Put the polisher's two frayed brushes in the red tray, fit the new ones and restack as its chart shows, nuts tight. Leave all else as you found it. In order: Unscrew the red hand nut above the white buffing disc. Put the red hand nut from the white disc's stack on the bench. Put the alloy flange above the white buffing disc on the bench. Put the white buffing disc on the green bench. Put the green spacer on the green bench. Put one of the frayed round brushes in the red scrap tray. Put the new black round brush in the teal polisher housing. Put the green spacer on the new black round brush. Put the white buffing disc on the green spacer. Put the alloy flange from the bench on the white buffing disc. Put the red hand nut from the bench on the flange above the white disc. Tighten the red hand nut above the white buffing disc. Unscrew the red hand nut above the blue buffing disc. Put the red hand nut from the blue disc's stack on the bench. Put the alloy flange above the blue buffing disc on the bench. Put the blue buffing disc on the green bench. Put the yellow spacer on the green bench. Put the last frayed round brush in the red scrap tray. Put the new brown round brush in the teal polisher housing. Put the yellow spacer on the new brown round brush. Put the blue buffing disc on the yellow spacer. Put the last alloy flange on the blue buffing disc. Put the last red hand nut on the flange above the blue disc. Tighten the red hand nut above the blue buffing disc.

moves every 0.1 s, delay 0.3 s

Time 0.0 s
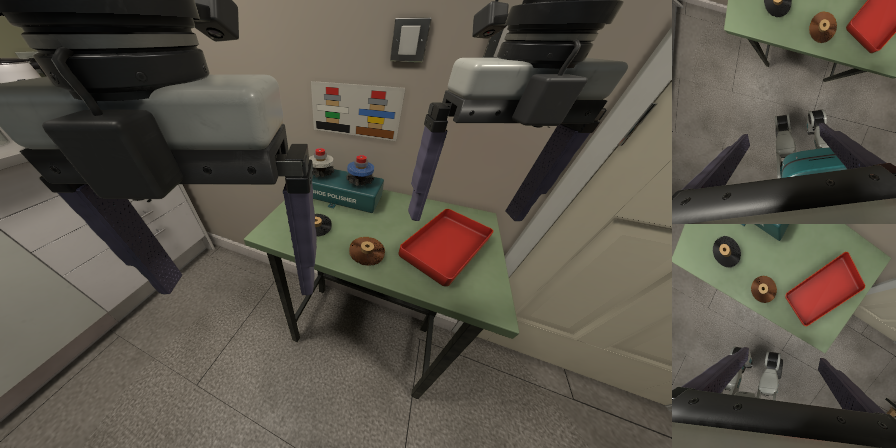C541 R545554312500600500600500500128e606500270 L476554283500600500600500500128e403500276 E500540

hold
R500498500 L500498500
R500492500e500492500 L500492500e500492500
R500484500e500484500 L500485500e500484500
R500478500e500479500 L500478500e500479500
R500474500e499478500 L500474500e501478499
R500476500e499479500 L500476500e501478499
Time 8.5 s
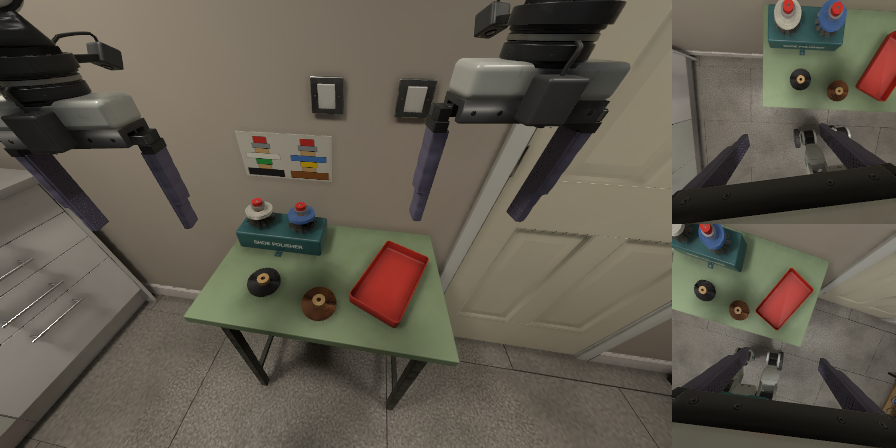C541 R546554312500600500600500500128e607500269 L427562315500600500600500504128e380510258 E500540

B517499474
R499499498 L499499498 B506500489
R498499499 L498499498
hold
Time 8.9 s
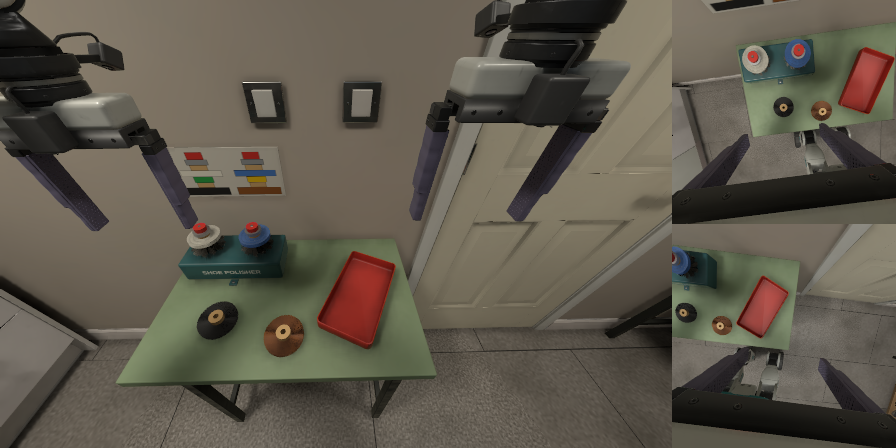C541 R546554312500600500600500500128e607500269 L427562315500600499600500504128e380510258 E500540

hold
hold
hold
hold
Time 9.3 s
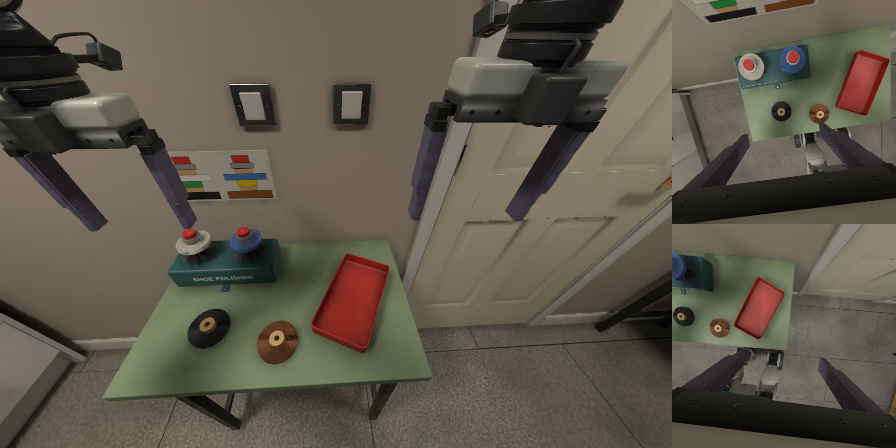C540 R545553312500600500600500500128e606500270 L426562315500600500600500505128e380510258 E500540

E502501
E519506
E546515
E571523
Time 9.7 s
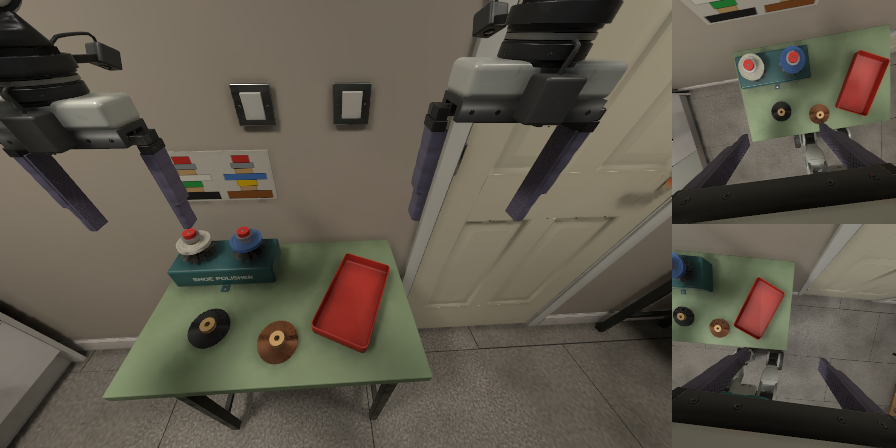C541 R545554312500600500600500500128e606500270 L426562315500600500600500504128e380510258 E500540

E580526
E565522
hold
hold
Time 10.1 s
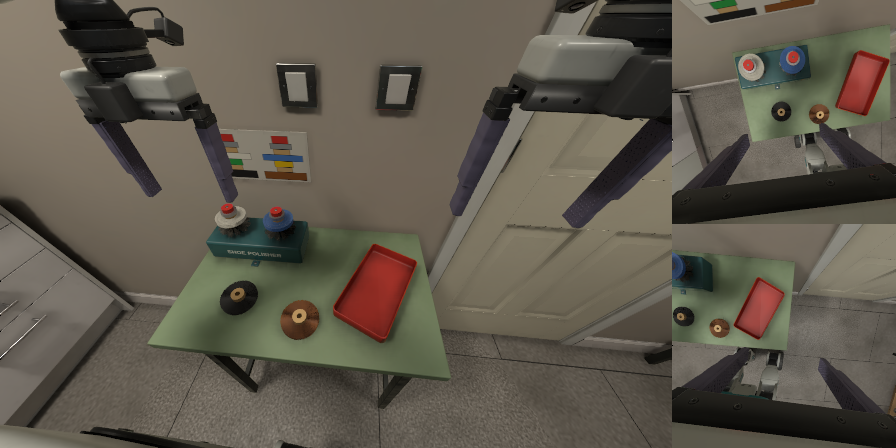C544 R561552302500600500598500480128e612498249 L445560329500600500599500485128e388509282 E512544

hold
hold
hold
hold
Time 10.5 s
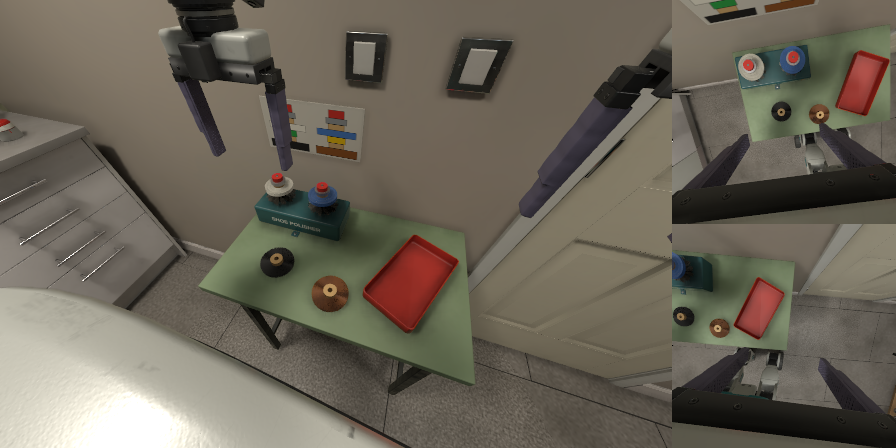C548 R573551291500600500593500463128e614497229 L464559338500600500595500467128e399508301 E522548

hold
R504500494 L499498506500511500460
R510500487 L498497514500523500460
R519500475 L497503527500535500460
R525500466 L496512539500545500500e513507513
R529500461 L495521546501550500500e514509514
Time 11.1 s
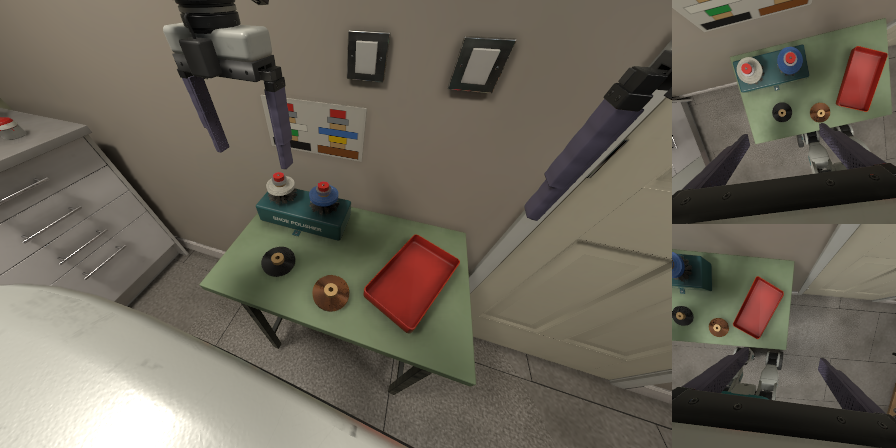C548 R574551289500600500593500463128e615498228 L464559340500600500590500457128e400508302 E522548

R531500458 L495525548502551500460e515512515
R530500459 L495529546502551500473e517514516
R528500462 L495531545501551500500e519515516
R521500471 L495534543501551500500e520517516
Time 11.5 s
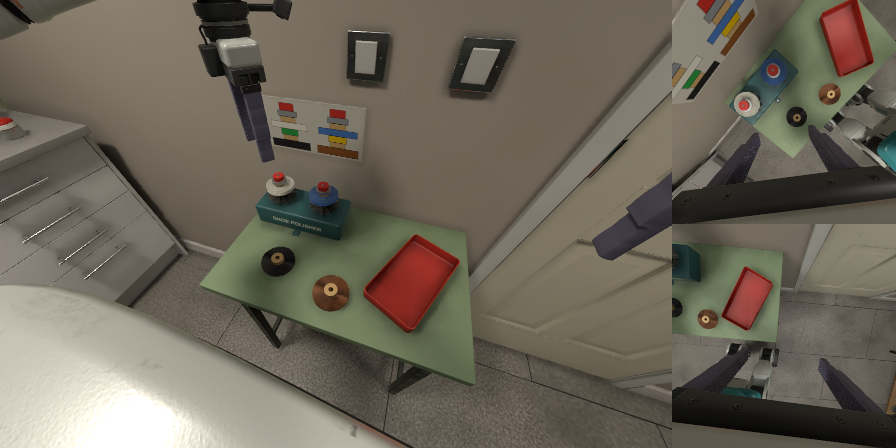C548 R586551274500600501593500463128e622503214 L461565356501600499544499410088e405511307 E522548

R513500482 L496537541502551500500e520519515
R506500492 L496541535502551500500e519519513
L497541528502549500500
L498532518502540500500
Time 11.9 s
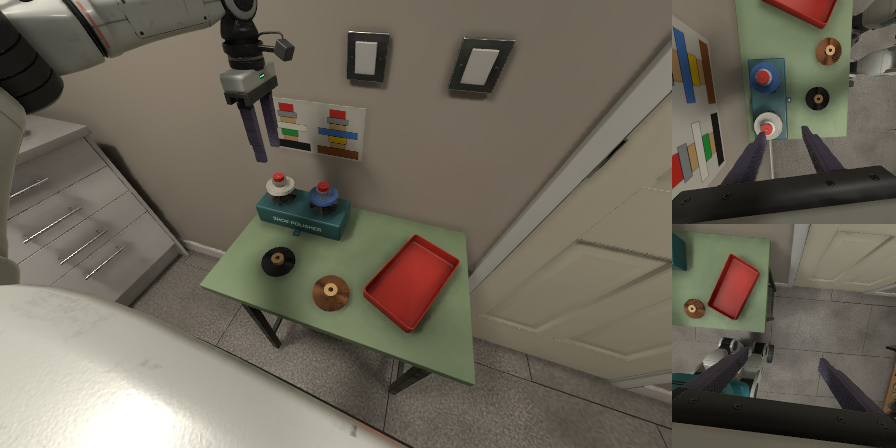C548 R596551260500600501593501463128e628513199 L459579375500600498469499405061e414518315 E522548

L499522508501529500500
R500500499 L500511503501516500500
L500505501
hold
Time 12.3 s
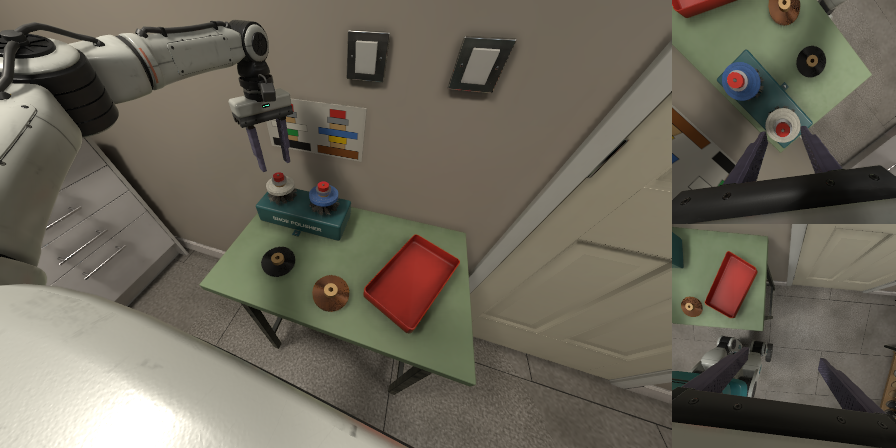C548 R597551259500600500593500463128e628514197 L458594385500600499418500443061e421526320 E522548

L500501500
L500500500500500500500
L500500500
L500500500
hold
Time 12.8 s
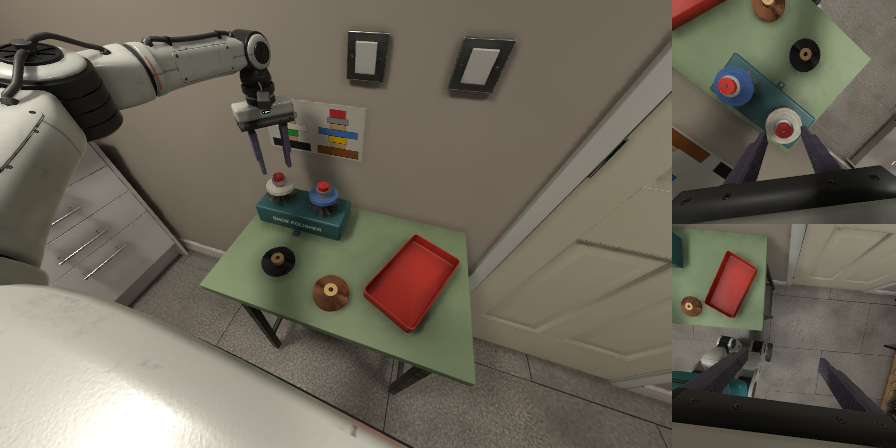C548 R597551258500600500593500463128e628514197 L458596385500600500413500451061e421528320 E522548

L500501500
L500507501
L500514501
L500518501
L500517500
L500511500
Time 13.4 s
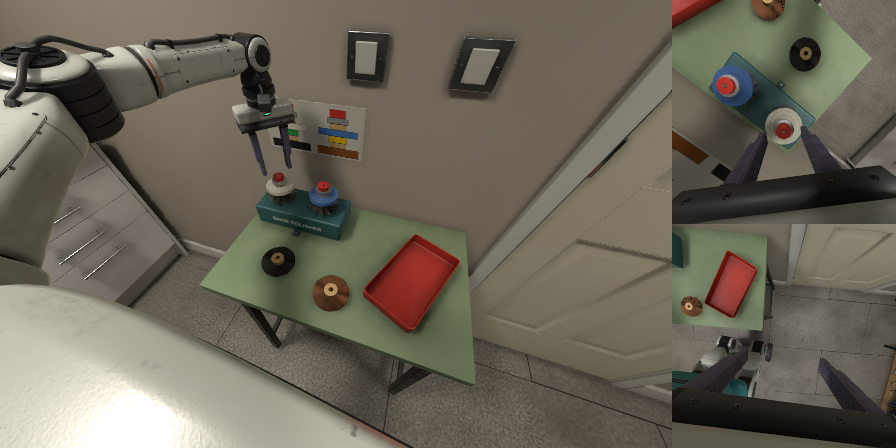C548 R597551258500600500593500463128e628514197 L458598386500600500413500451061e421529320 E522548

L500505500
L499502500
hold
L500500500
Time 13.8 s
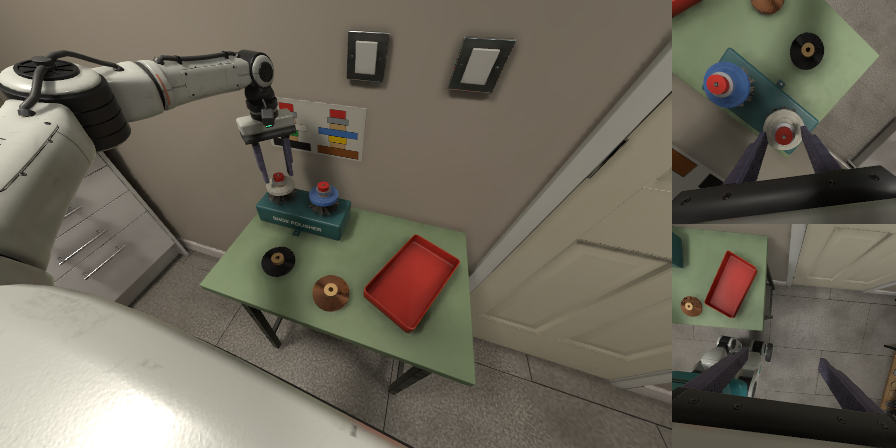C548 R597551258500600500593500463128e628514197 L458604386500600500413500451061e421532321 E522548

L500500500500500500460
L500500500500500500460
L500500500500500500460
L500500500500500500460
L500500500500500500467
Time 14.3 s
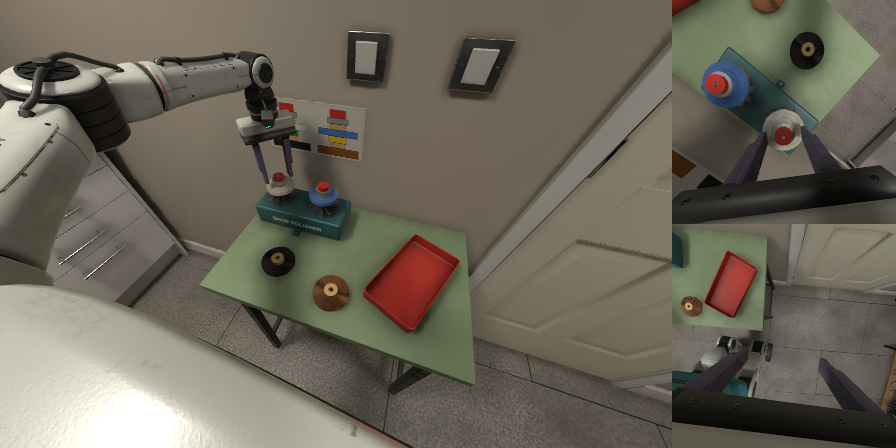C548 R597551258500600500593500463128e628514197 L458604386500600500413500451061e420532321 E522548

hold
L500500500500496500500
L500500500500477500500e501497500
L500500500500457500500
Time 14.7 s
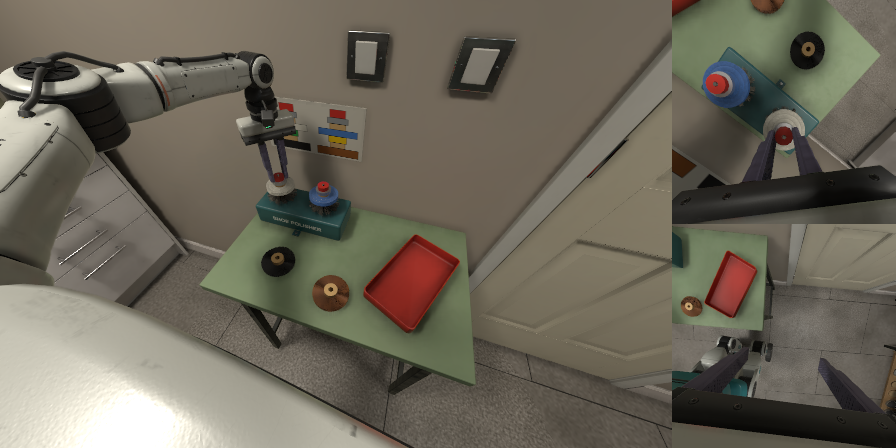C548 R597551258500600500593500463128e628514197 L458604386500600500413500451030e420532321 E522548

L500500500500448500500
L500500500500446500500e501495499
L500500500500445500500
L500500500500445500500
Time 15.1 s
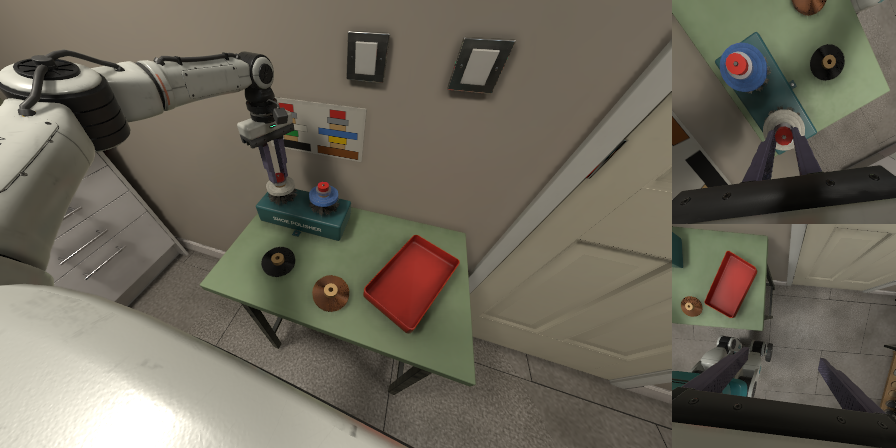C548 R597551259500600500593500463128e628514197 L458605386500600500434500425030e421531321 E522548

L500500500500446500500
L500500500500446500500e501495499
L500500500500446500500
L500500500500445500500
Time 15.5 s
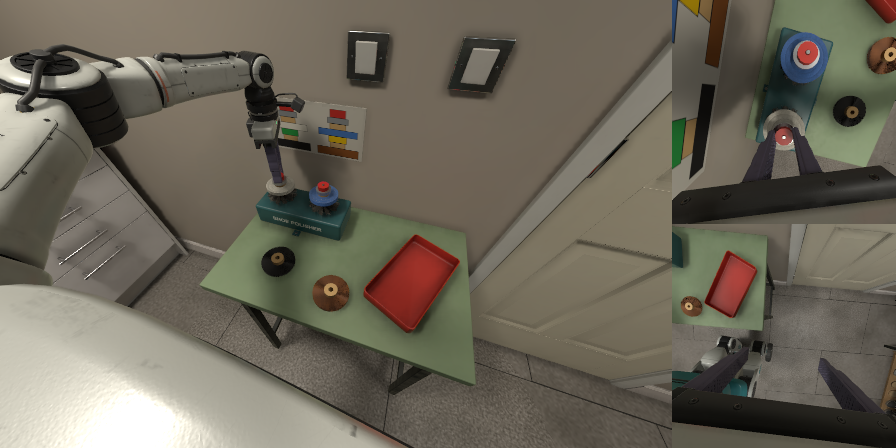C548 R597551258500600500593500463128e628514197 L458604386500600500519500402030e421530321 E522548

L500500500500445500500
L500500500500446500500e501496499
L500500500500446500500
L500500500500445500500
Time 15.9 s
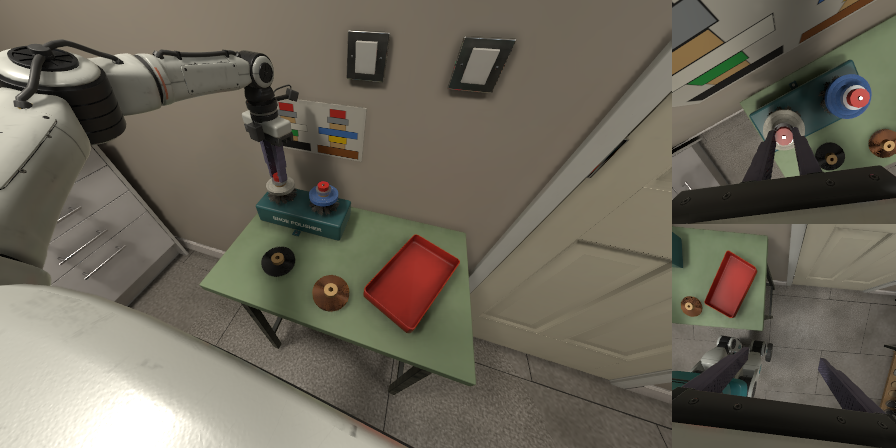C548 R597551258500600500593500463128e628514197 L458604386500600500585500447030e421529320 E522548

L500500500500445500500e501495499
L500500500500446500500
L500500500500446500500
L500500500500446500500
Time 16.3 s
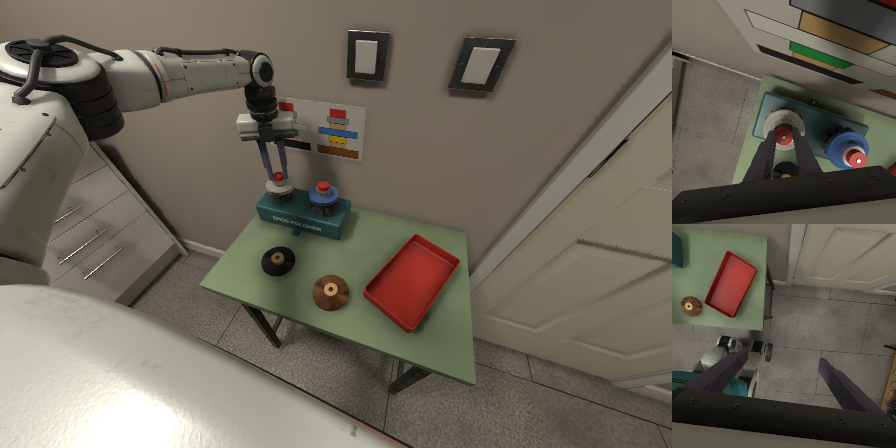C548 R597551258500600500593500463128e628514197 L458604386500600500597500525030e422528320 E522548

L500500500500445500500e502494499
L500500500500445500500
L500500500500446500500
L500500500500446500500
